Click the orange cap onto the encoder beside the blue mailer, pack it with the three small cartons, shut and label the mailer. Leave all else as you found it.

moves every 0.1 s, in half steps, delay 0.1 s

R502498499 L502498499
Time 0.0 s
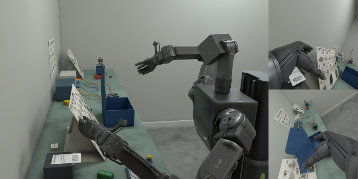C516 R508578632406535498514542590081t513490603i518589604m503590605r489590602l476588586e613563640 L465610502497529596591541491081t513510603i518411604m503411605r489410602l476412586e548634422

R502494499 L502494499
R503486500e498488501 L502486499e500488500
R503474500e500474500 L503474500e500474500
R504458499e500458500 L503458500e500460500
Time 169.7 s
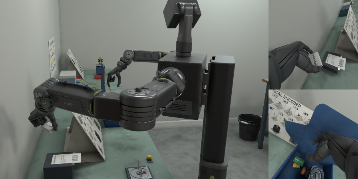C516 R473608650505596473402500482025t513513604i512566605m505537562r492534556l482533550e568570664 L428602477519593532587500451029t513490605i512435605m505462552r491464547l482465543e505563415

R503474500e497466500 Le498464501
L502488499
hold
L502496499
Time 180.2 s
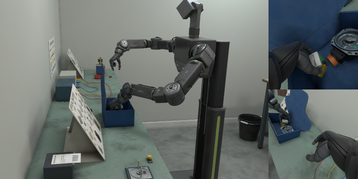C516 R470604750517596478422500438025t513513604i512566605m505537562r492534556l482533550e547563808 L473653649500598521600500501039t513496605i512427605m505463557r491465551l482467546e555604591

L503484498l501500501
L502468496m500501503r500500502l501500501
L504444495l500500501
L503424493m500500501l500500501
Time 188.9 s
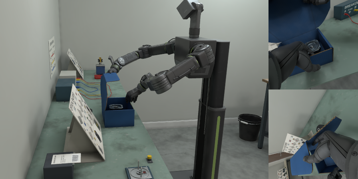C516 R460606689504496400435576494032t517505604i512563605m505537560r492534553l482533548e524577788 L498645684489593535595500531022t513485605i513437605m506463562r492466556l482467550e538593602

R509548499502508457500i500511500r500500502l500500501e489496488
R506548498502510454500t494504500i500506500m500500501e488496486
R503544498502512454500t494506500i500501500
R500538497503514459500t494508500l501500501
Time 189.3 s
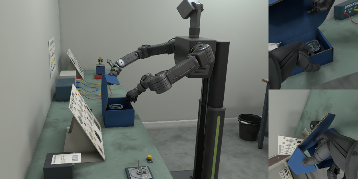C516 R461613689499496400452588497047t515497604i512577605m505537562r492534555l482533549e523577787 L498645685489593535595500531022t513485605i513437605m506463562r492466556l482467550e538593602

R502524496502512472500t495509501
R503506498500506493500t496511501i500499500
R507486500501500512500t498512501
R508468501500494524500t499512501
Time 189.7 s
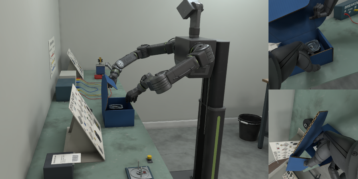C516 R461617689493497400467595499046t510498604i512576605m505537562r492534556l482533550e522576785 L498645684489593535595500531022t513485605i513437605m506463562r492466556l482467550e538593602

R509454503500490524500t500511500
R506442508501490516500
R500440517502492503500t501507500 L502490499
R493444529505494489500t501505500 L499474498
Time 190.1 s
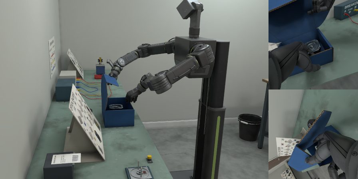C516 R462610689497496400456590498038t510506604i512576605m505537562r492534556l482533550e523574788 L498645684489593535595500531022t513485605i513437605m506463562r492466556l482467550e538593602

R491456543506496484500t501503500 L498454490501498502500e491468487
R490470558504498485500t501501500 L493440473504498502500e489442471
R490478566504498495500t501499500 L489436449508500504500e506438445
R497482563506496505500t501495500 L486438420512500506500e531442418
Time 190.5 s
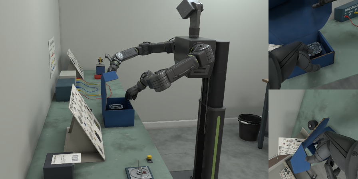C516 R460603696499499400462593499034t512510604i512576605m505537562r492534556l482533550e525571790 L497639683488593536595500532022t513485605i513437605m506463562r492466556l482467550e537588600

R503482554513492518500t500494500 L482442398515500507500e556450398
R513478542515490529500t500495500 L480444384516500509500e577462390
R517476535518488536500 L480444377518500509500
R520474532521486541500 L480446377518500509500
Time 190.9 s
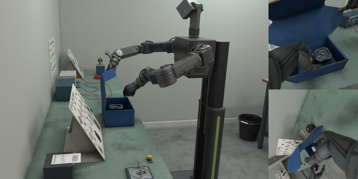C516 R460601705503504400456590503039t512504604i512576605m505537562r492534556l482533550e529569795 L494630669485589542595501532022t513485605i513437605m506463562r492466556l482467550e544580586

R520474532523486543500 L480446377517498510500
R522472531523486543500 L478446377517498510500
R521472530521486541500 L479446376517498510500
R521474530521486541500 L479446376518500509500e593456448
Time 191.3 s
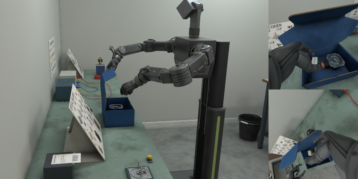C516 R463597711508518402436576509040t512504604i512576605m505537562r492534556l482533550e534566799 L490621649480584551595503532022t513485605i513437605m506463562r492466556l482467550e560574570

R514480527520486542500 L479446376518500509500e587454457
R503486525521486544500 L478446377518498509500e578456465
R489496522521486544500e505494504 L478446377517498510500
R477502519523486543500 L479446378517498510500
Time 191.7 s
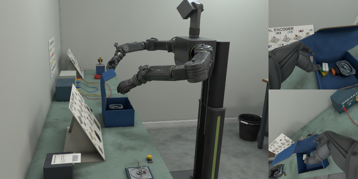C516 R465594715509531405419558511040t512504604i512576605m505537562r492534556l482533550e539565803 L486612630476577559594504533022t513485605i513437605m506463562r492466556l482467550e575567562

R469506519521486541500 L472448383517498510500
R467510518521486541500 L461452391518498509500
R465510517521486541500 L448458407517498510500
R465512517523486543500 L436466430516498509500
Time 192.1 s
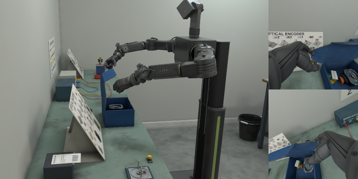C516 R460595719508544411407536510040t512504604i512576605m505537562r492534556l482533550e538564803 L482604611473570566594505534022t513485605i513437605m506463562r492466556l482467550e583561560

R465510517521488544500 L444476454510498508500
R465510517521488544500 L464486476506500505500
R470508516519488541500
R474508516518488536500
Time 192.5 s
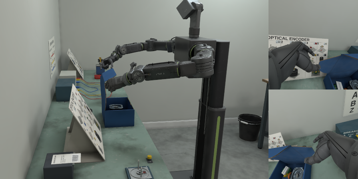C516 R454598722502556417401511505040t512504604i512576605m505537562r492534556l482533550e537566802 L472600602469564571594507534022t513485605i513437605m506463562r492466556l482467550e580561561

R481506511514492527500
R490504507509496516500
hold
hold
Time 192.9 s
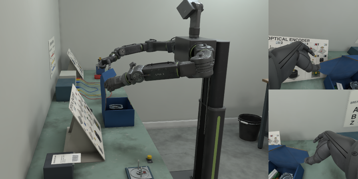C516 R450599724497563422400494500040t512504604i512576605m505537562r492534556l482533550e536567801 L472599601469563571594507534022t513485605i513437605m506463562r492466556l482467550e579562561

hold
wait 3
R501498502
hold
hold
